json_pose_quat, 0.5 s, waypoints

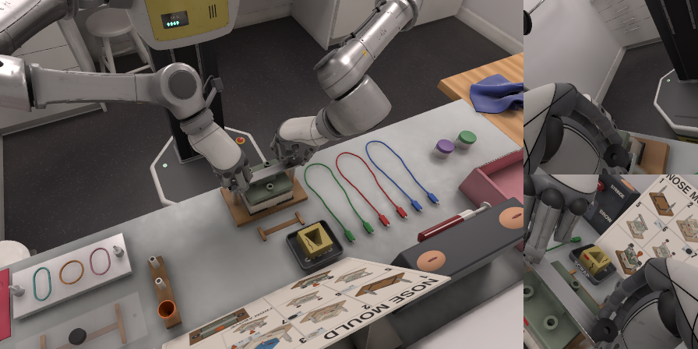R 592 -73 114, 0 3 -100, 94 34 1, 21, tips 15 31 134, 26 69 135, 6 67 135, -12 46 60. L 591 78 114, 1 -1 -100, 70 71 0, 21, tips 15 -31 134, 25 -69 135, 6 -67 135, -11 -47 60. Base. Camera 1002 -201 716, -53 26 -81, 42 91 1
{"right": {"position": [0.592, -0.073, 0.114], "rotation": [0.009, -0.574, -0.819, -0.014], "gripper": 0.021, "thumb": [0.015, 0.031, 0.134], "index": [0.026, 0.069, 0.135], "middle": [0.006, 0.067, 0.135], "ring": [-0.012, 0.046, 0.060]}, "left": {"position": [0.591, 0.078, 0.114], "rotation": [0.004, 0.378, 0.926, -0.002], "gripper": 0.021, "thumb": [0.015, -0.031, 0.134], "index": [0.025, -0.069, 0.135], "middle": [0.006, -0.067, 0.135], "ring": [-0.011, -0.047, 0.060]}, "base": [0.000, 0.000, 0.000]}

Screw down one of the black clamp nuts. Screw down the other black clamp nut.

{"right": {"position": [0.591, -0.073, 0.114], "rotation": [0.001, -0.849, -0.528, -0.013], "gripper": 0.022, "middle": [0.006, 0.069, 0.135], "ring": [-0.012, 0.046, 0.061]}, "left": {"rotation": [0.002, 0.707, 0.707, 0.000], "gripper": 0.023, "thumb": [0.015, -0.030, 0.134], "index": [0.025, -0.070, 0.136], "middle": [0.006, -0.068, 0.135]}}
